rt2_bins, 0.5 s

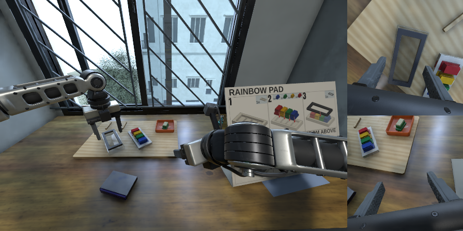R 410 48 101, 56 46 -69, 63 -78 0, 80. L 445 378 68, 0 0 -100, 78 -62 -1, 70. Base. Camera 127 24 379, 84 23 -50, 26 -96 0

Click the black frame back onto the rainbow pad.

0 128 128 128 128 128 128 70 128 128 113 128 128 128 93 128 128 128
